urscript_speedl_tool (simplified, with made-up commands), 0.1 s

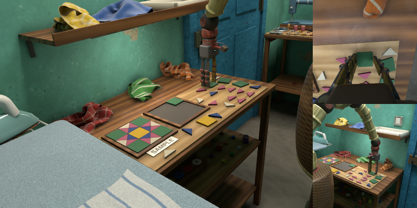R 216 478 1224, 0 100 0, 71 0 71, 55. Camera 1273, -4 43 90, 100 9 0

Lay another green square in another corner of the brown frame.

speedl(in_tool([0.001, -0.041, -0.053, 0.00, 0.00, 0.00]), a=5)
rq_move(157)
